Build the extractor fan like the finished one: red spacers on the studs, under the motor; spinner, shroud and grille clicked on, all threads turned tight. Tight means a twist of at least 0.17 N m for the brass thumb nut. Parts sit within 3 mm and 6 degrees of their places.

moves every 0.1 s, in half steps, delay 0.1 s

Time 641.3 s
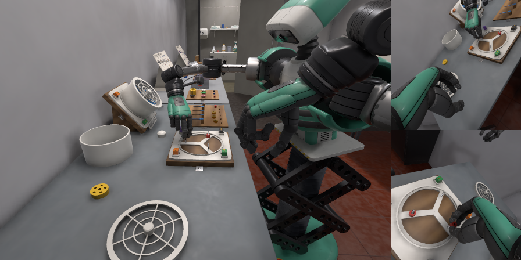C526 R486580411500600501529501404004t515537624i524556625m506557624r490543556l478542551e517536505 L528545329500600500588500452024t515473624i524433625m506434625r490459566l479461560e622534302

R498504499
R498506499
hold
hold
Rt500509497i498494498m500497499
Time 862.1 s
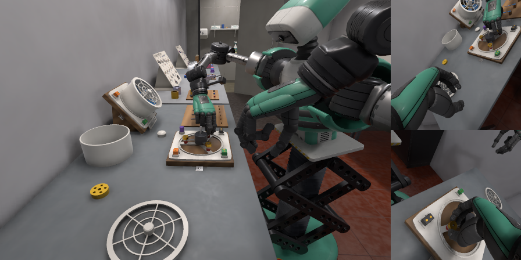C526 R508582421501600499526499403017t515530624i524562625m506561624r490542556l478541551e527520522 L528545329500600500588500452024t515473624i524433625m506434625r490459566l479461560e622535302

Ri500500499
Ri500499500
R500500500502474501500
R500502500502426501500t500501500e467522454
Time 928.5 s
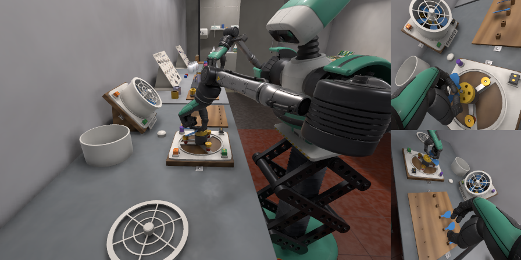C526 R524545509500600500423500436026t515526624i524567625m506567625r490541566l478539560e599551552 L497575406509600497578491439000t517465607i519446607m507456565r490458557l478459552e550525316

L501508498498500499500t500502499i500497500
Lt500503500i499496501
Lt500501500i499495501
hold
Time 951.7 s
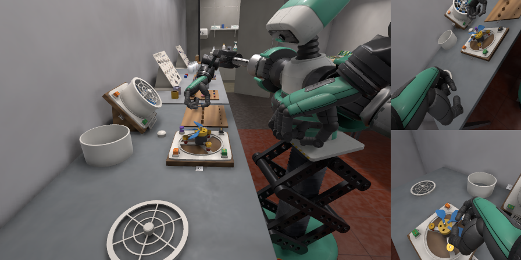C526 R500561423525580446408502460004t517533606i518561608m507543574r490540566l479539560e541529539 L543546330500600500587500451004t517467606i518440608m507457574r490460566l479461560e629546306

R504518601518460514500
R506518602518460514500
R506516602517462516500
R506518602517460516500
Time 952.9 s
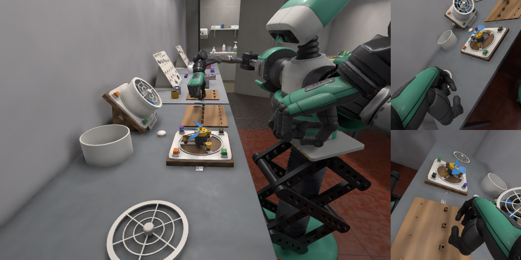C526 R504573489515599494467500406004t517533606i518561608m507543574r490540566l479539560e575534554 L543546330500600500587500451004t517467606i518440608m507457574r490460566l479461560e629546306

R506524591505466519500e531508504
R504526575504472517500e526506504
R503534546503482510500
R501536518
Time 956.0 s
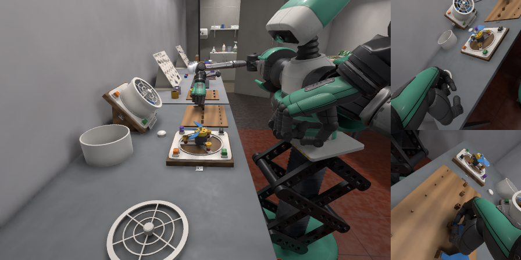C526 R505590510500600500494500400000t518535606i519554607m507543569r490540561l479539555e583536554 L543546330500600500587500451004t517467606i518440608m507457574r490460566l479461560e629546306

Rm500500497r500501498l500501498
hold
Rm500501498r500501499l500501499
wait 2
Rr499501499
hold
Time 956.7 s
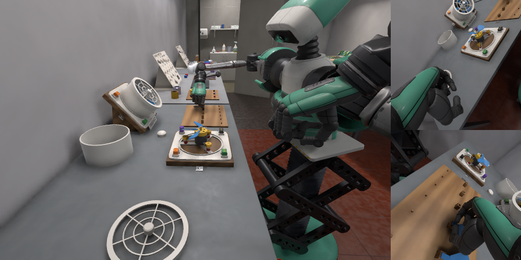C526 R505590510500600500494500400000t517535606i519554607m507544565r490542558l479541553e583536554 L543546330500600500587500451004t517467606i518440608m507457574r490460566l479461560e629546306

hold
R500498500
R500496500
R500494500
R500492500
R500488500
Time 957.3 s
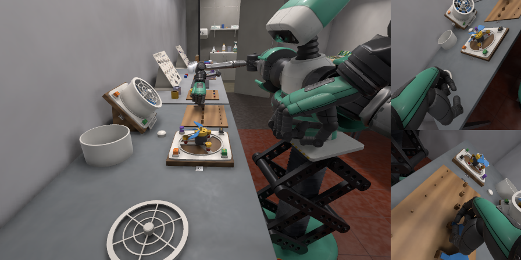C526 R505590510500600500494500400000t517535606i519555607m507544565r490542558l478541553e583536554 L543546330500600500587500451004t517467606i518440608m507457574r490460566l479461560e629546306

R500486500
R500482500
R500480500
R500480500
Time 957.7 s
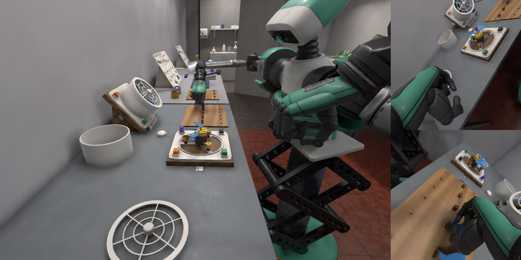C526 R505587510500600500494500400000t517535606i519555607m507544565r490542558l478541553e583536554 L543546330500600500587500451004t517467606i518440608m507457574r490460566l479461560e629546306

R500482500
R500482500
R500484500
R500490500
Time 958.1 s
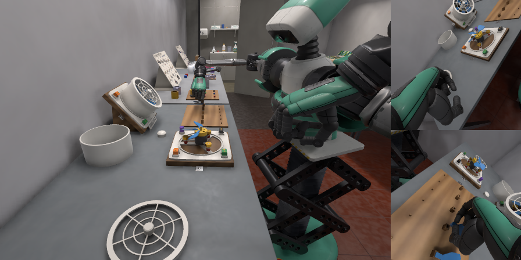C526 R505583510500600500494500400000t517535606i519555607m507544565r490542558l478541553e583536554 L543546330500600500587500451004t517467606i518440608m507457574r490460566l479461560e629546306

hold
hold
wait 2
R493486484500512500500
R487474464500526500500
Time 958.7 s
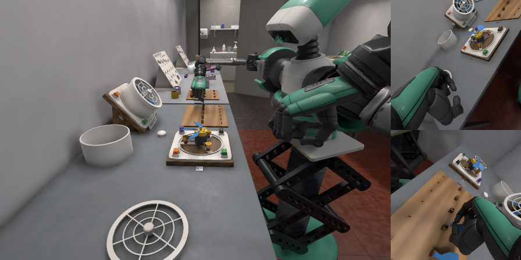C526 R505582510500600500494500400000t517535606i519555607m507544565r490542558l478541553e583536554 L543546330500600500587500451004t517467606i518440608m507457574r490460566l479461560e629546306

R479474441500544500500
R472482426498558499500
R467488417497566501500
R466488415497568501500
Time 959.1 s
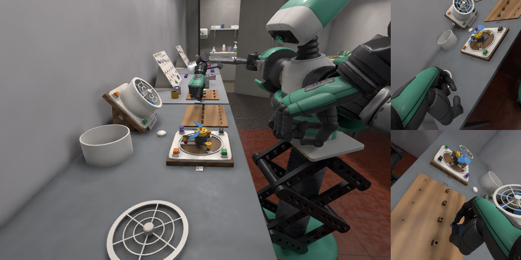C526 R501577500501600500466500406000t517535606i519555607m507544565r490542558l478541553e583535554 L543546330500600500587500451004t517467606i518440608m507457574r490460566l479461560e629546306

R469488414499568502500
R470488414499568502500
R473488413499568502500
R477490413497566501500
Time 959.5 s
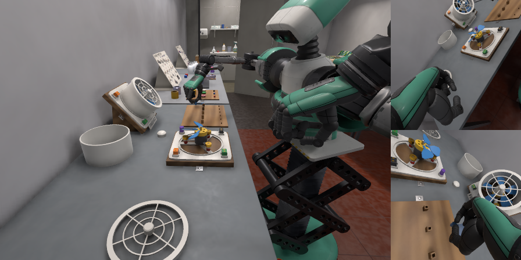C526 R494575482500600500426500433000t517535606i519555607m507544565r490542558l478541553e575534554 L543546330500600500587500451004t517467606i518440608m507457574r490460566l479461560e629546306

R486490414499566502500e396490468
R492488414499568502500e382484449
R497486412499570502500e372478432
R503488413499568502500e370480412
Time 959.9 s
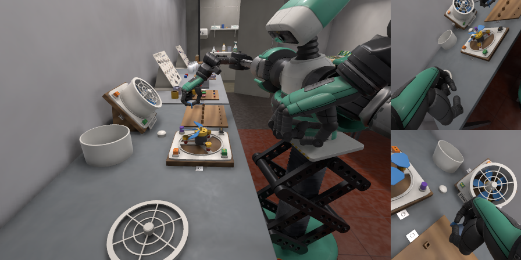C526 R490573465499600500403499474000t517535606i519555608m507544565r490542558l478541553e554533547 L543546330500600500587500451004t517467606i518440608m507457574r490460566l479461560e629547306

R510488413501568503500e373476389
R516488414499568502500e386468371
R525490413500568500500e405452357
R531490413500568500500t500503499i501496498r500501499e430432350
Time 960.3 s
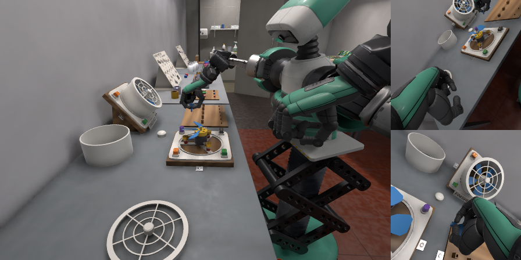C526 R492570447497600500403497522000t517535606i519555608m507544565r490542558l478541553e528527526 L543546330500600500587500451004t517467606i518440608m507457574r490460566l479461560e629546306

R534488412502568501500e453422351
R536488413502566501500e476424347 Le500498500
R538488414500566500500e496432351
R537490416500566500500e512442360
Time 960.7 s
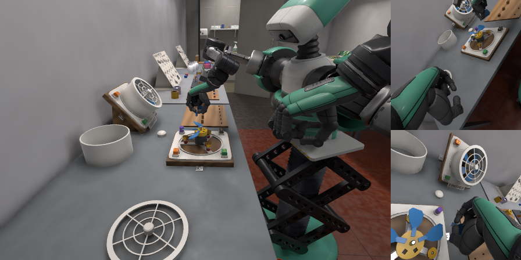C526 R498568429497600503424496565000t517535606i519554607m507544565r490542557l478541553e517513495 L543546330500600500587500451004t517467606i518440608m507457574r490460566l479461560e629546306

R530500428500556500500e521456381
R525514445500542500500e520476409
R513522469500524500500e517482449
R505526489e512486477
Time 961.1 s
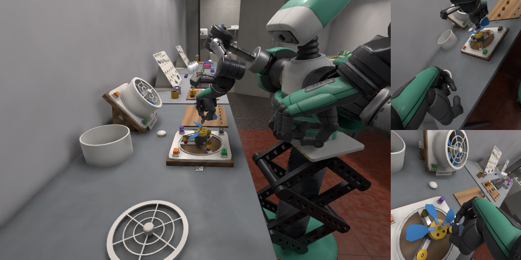C526 R504568414497600505456495590000t517535606i519554607m507544565r490542557l478541553e521503470 L543546330500600500587500451004t517467606i518440608m507457574r490460566l479461560e629546306

R500520500e504494495
Re502496501
hold
hold
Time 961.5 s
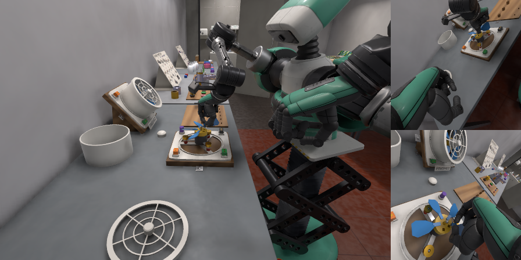C526 R505572413497600505459495591000t517535607i519554607m507544565r490542557l478541553e522502467 L543546330500600500587500451004t517467606i518440608m507457574r490460566l479461560e629546306

R499500502487502501500t500505498e502488520
R498504504475504503500e506476537
R500504506468506504500
R500504504470504505500
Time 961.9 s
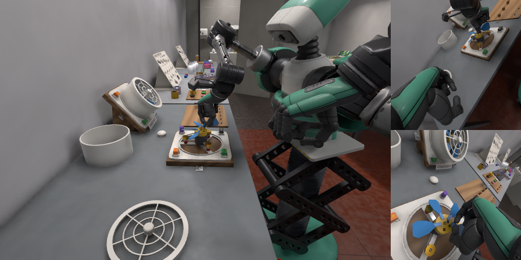C526 R504572412496600496461502592000t517535607i519554607m507544565r490542557l478541553e523499470 L543546330500600500587500451004t517467606i518440608m507457574r490460566l479461560e629546306

R501502503481502503500
hold
hold
hold
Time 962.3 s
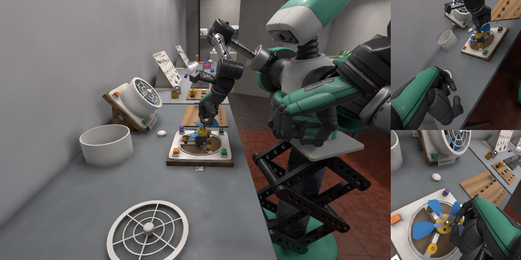C526 R505573413494598482462514592000t517535607i519554607m507544565r490542557l478541553e522499477 L543546330500600500587500451004t517467606i518440608m507457574r490460566l479461560e629546306

R498502499500506494500
R498504499498510488500
R498504499499508491500
hold
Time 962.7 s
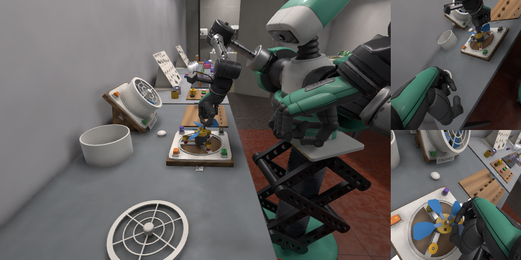C526 R505573412497598482466516593000t517535607i519554607m507544565r490542557l478541553e522500477 L543546330500600500587500451004t517467606i518440608m507457574r490460566l479461560e629546306

hold
hold
R502502501
R500506500
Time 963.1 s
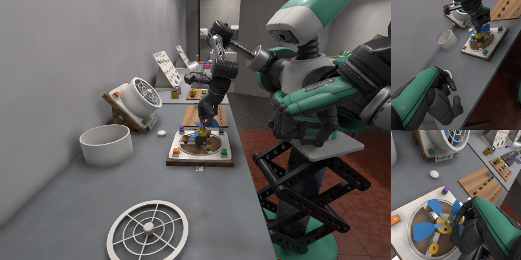C526 R504573412498598482468516593000t517535607i519554607m507544565r490542557l478541553e522500477 L543546330500600500587500451004t517467606i518440608m507457574r490460566l479461560e629546306

R500508500
R500508500
hold
hold
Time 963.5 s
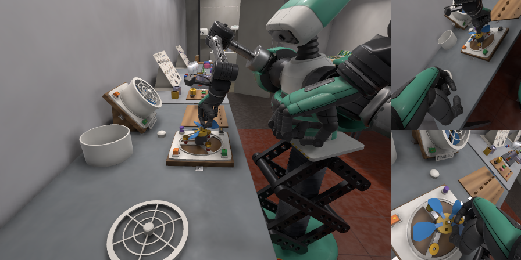C526 R504575412498598482468516593000t517535607i519554607m507544565r490542557l478541553e521501477 L543546330500600500587500451004t517467606i518440608m507457574r490460566l479461560e629546306

hold
R500504500
R500508500
R500510500
R500508500
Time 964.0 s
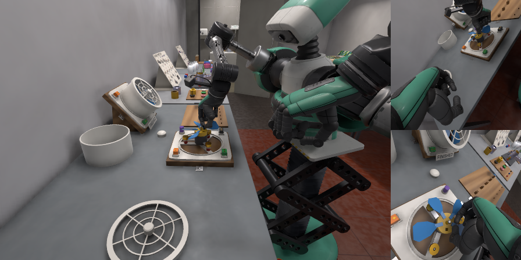C526 R504576412498598482468516593000t517535607i519554607m507544565r490542557l478541553e521501477 L543546330500600500587500451004t517467606i518440608m507457574r490460566l479461560e629546306

R501506498500506500500
R501502498500514500500e503496486
R503502497500518500500
R503502497500518500500
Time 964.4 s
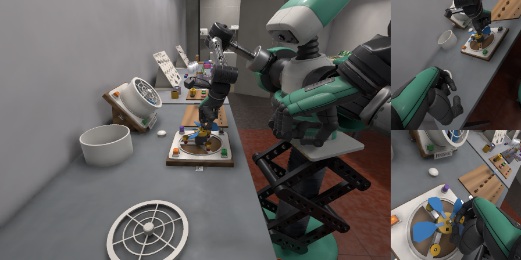C526 R505577412497598483472516595000t517535607i519554607m507544565r490542557l478541553e521501476 L543546330500600500587500451004t517467606i518440608m507457574r490460566l479461560e629546306

R504502495501518498500t502505497i500497499e515478478
R502502496501518498500t501504498i500498499e532454470
R501502498500512500500t500501499i500499500
Rt500499500i500501500e513482490
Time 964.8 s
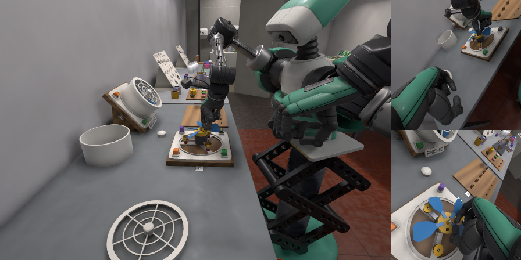C526 R505577412495598483484516597000t517535607i519553607m507544565r490542557l478541553e524496471 L543546330500600500587500451004t517467606i518440608m507457574r490460566l479461560e629546306

R500502500i500502500
Rt500498500i500503501
Rt500497500i500504501
Ri499505501
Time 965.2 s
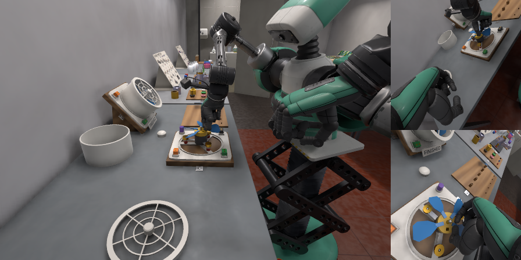C526 R505577411495598483486516598000t517534607i519554606m507544565r490542557l478541553e526494470 L543546330500600500587500451004t517467606i518440608m507457574r490460566l479461560e629546306

Rt500499500
Ri499504502
hold
hold
Ri500504502
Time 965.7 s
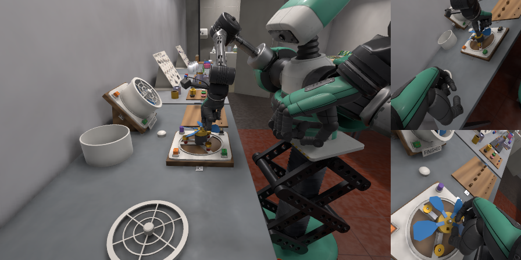C526 R505577411495598483486516598004t517532607i519557606m507544565r490542557l478541553e526494470 L543546330500600500587500451004t517467606i518440608m507457574r490460566l479461560e629546306

hold
R500498500i500504503
R500494500
hold
Ri499500500
Rt500501500m500499503r500500502l500500502
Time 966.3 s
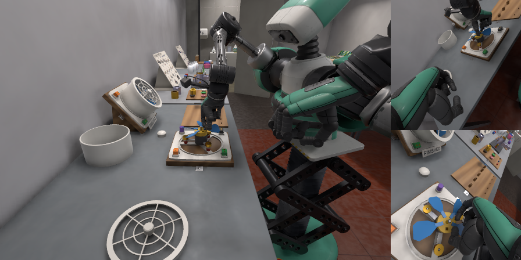C526 R505576411495598483486516598006t517532607i519561609m507544565r490542557l478541553e526494470 L543546330500600500587500451004t517467606i518440608m507457574r490460566l479461560e629546306

Rm500499505r500500503
R499496502i500500499m500500506r500500504
R499476502t501501500m499500505r500500503l500500502
R497458507500498500500m499500504r500497504l501498503
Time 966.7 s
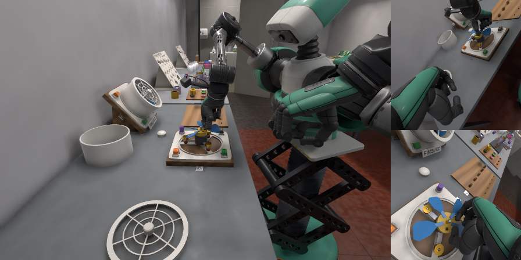C526 R505576411495598483486516598004t517533607i518560608m507543569r490542560l478541554e526494470 L543546330500600500587500451004t517467606i518440608m507457574r490460566l479461560e629546306

R490460530500480500500r500498504l501498503
R480476554503458499500m500500502l501499503
R472492573504444500500r500500502
R468502582504438502500e511494600
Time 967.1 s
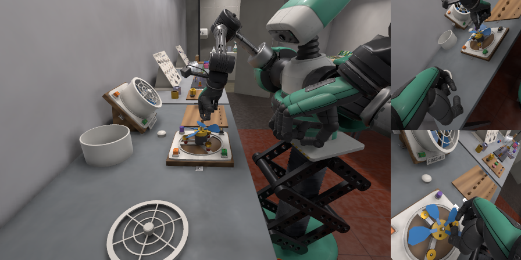C526 R503569417498599483472515595004t518533607i518561607m506543573r490540565l479539558e527491479 L543546330500600500587500451004t517467606i518440608m507457574r490460566l479461560e629546306

R469506587504436502500l500500501e518498609
R471506586504436502500e523508611
R471504586506436502500e530518616
R471506586506436502500
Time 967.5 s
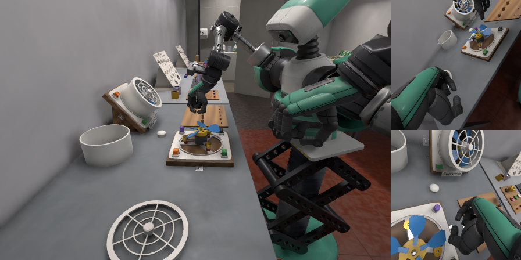C526 R497570435504599486433513573004t518533607i518561607m506543574r490540566l479539559e531491501 L543546330500600500587500451004t517467606i518440608m507457574r490460566l479461560e629546306

R474506584503436503500e538560628
R478506584503436503500e549574628
R485506585503434503500e562590623
R488506586502434505500
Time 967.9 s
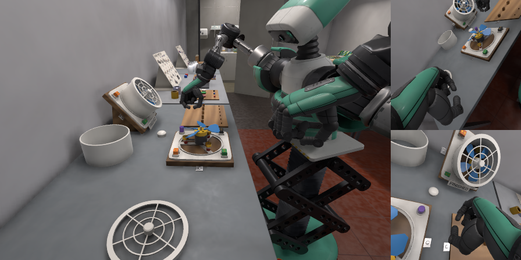C526 R492571452508599491407511536004t518533607i518561607m506543574r490540566l479539560e539502527 L543546330500600500587500451004t517467606i518440608m507457574r490460566l479461560e629546306

R493506586502436505500
R498506588502436505500
R505506588502436505500
R508504590502436505500
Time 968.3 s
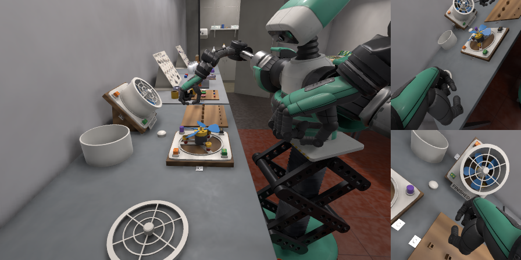C526 R491572470508600496401508490004t518533607i518561607m506543574r490540566l479539560e557521547 L543546330500600500587500451004t517467606i518440608m507457574r490460566l479461560e629546306

R514504588502434505500
R518506587500434504500
R522508589500434504500
R526506589500434504500
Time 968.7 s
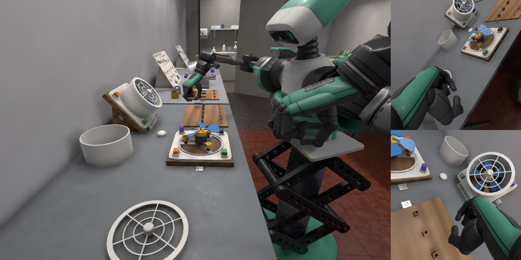C526 R493574489506600500415505447004t518533607i518561607m506543574r490540566l479539560e576539554 L543546330500600500587500451004t517467606i518440608m507457574r490460566l479461560e629546306

R529506588500434504500
R531506588500434504500
R531506588500434504500
R531506588499434502500
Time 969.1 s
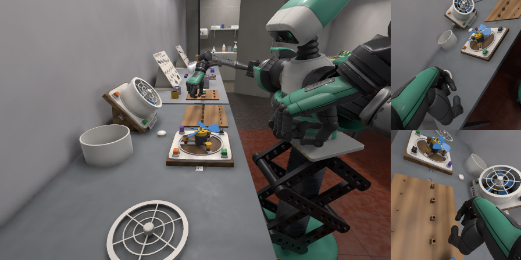C526 R499575507502600501448502415004t518533607i518561607m506543574r490540566l479539560e585546554 L543546330500600500587500451004t517467606i518440608m507457574r490460566l479461560e629546306

R529512581499438502500
R523518570499446502500
R514530545502466501500e494500500
R506534518e498504499
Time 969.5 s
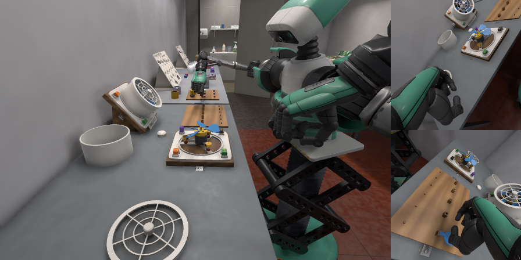C526 R505578523499600499488498401004t518533607i518561607m506543574r490540566l479539560e586546554 L543546330500600500587500451004t517467606i518440608m507457574r490460566l479461560e629546306

R501524503e498504499
hold
R498500499
hold
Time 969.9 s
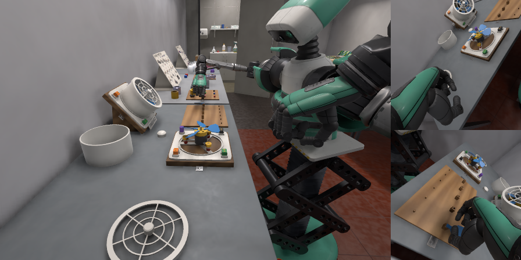C526 R506582526499600500494499400004t518533607i518561607m506543574r490540566l479539560e585547553 L543546330500600500587500451004t517467606i518440608m507457574r490460566l479461560e629546306

hold
hold
R499516497501500498500
R500534496
R500540496
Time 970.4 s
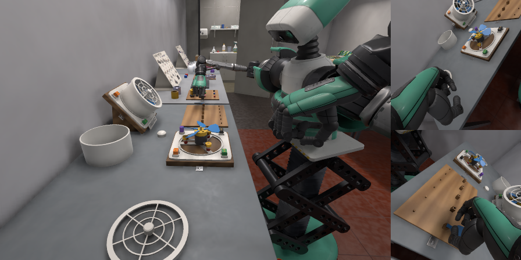C526 R506585525500600500494500400004t518533607i518561607m506543574r490540566l479539560e585547553 L543546330500600500587500451004t517467606i518440608m507457574r490460566l479461560e629546306

R501534498
R500520500
hold
R500500500t500499500
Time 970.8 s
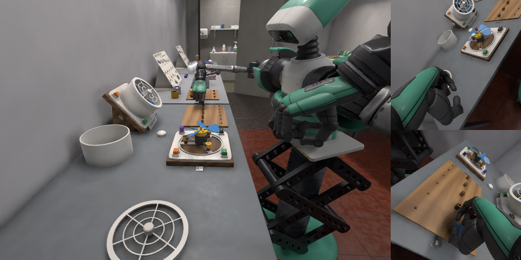C526 R506590525500600500494500400003t518534606i518561607m506543574r490540566l479539560e586547553 L543546330500600500587500451004t517467606i518440608m507457574r490460566l479461560e629546306

hold
Rt500502500i500498500
Rt500504500i500495500
Rt500504500
Rt500498500i501495500
Ri501495500
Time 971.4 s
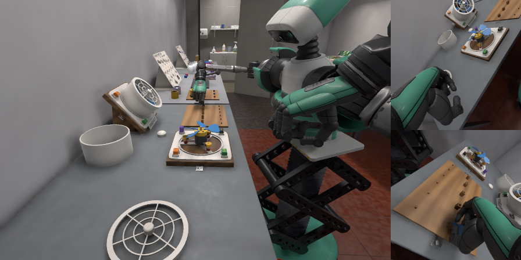C526 R506590525500600500494500400000t518535607i518557608m506543574r490540566l479539560e586547553 L543546330500600500587500451004t517467606i518440608m507457574r490460566l479461560e629546306

Ri500498500
Rt500502499i500499499
Rt500504498i500498498m500500497r500500497l501500497
hold
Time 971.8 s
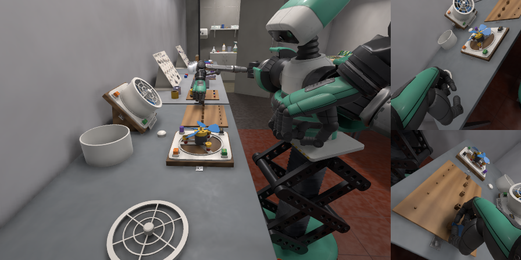C526 R506590525500600500494500400000t518534606i519555608m506543574r490540566l479539560e586547553 L543546330500600500587500451004t517467606i518440608m507457574r490460566l479461560e629546306

Rt500504499i500497499m500500497r500500497
Rm500500497r500500497l500500497
Rm500500497
Rm500500497r500500497
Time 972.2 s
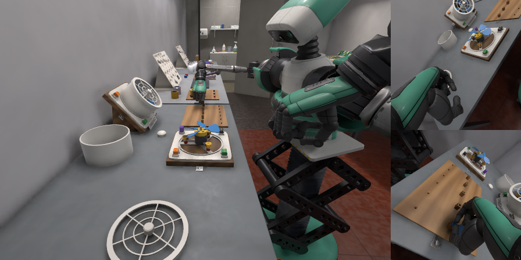C526 R506590525500600500494500400000t518535606i519554608m506543570r490540562l479539556e586547553 L543546330500600500587500451004t517467606i518440608m507457574r490460566l479461560e629546306

Rm500500497l500501498
hold
Rm500501497r500501498
hold
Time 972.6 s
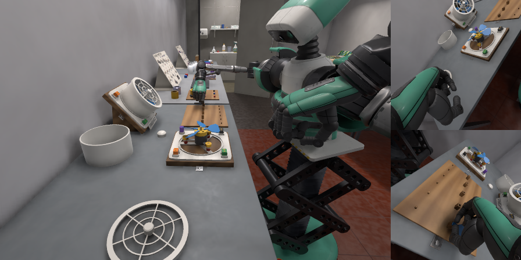C526 R506590525500600500494500400000t517535606i519554608m506544566r490540559l479540553e586547553 L543546330500600500587500451004t517467606i518440608m507457574r490460566l479461560e629546306

Rr500501499l500501499
hold
Rr500502499
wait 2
R500498500
R500496500
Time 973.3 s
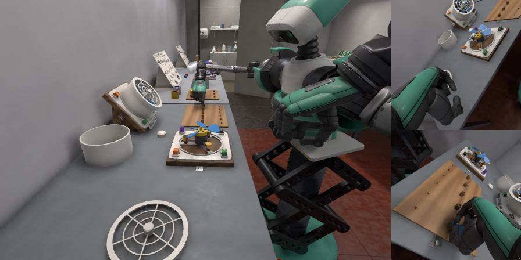C526 R506590525500600500494500400000t517535606i519554608m506544565r490542557l478541552e586547553 L543546330500600500587500451004t517467606i518440608m507457574r490460566l479461560e629546306

R500494500i501496498
R500492500
R500488500
R500486500
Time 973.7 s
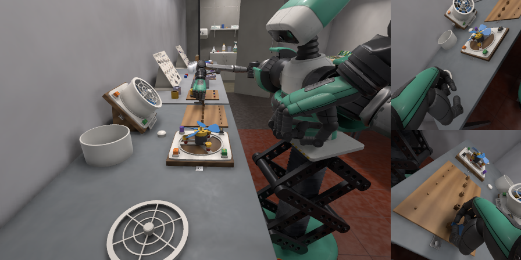C526 R506589525500600500494500400000t517535606i519554608m506544564r490542557l478541552e586547553 L543546330500600500587500451004t517467606i518440608m507457574r490460566l479461560e629546306

R500482500
R500480500
R500480500
R500482500
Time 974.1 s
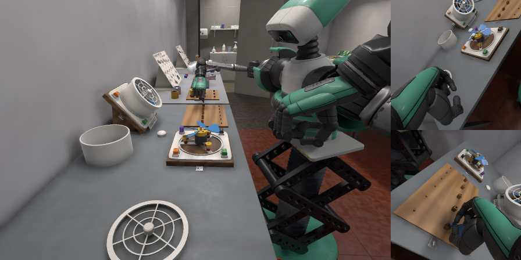C526 R506585525500600500494500400000t517535606i519554608m506544564r490542557l478541552e585547553 L543546330500600500587500451004t517467606i518440608m507457574r490460566l479461560e629546306

R500482500
R500484500
R500490500
hold
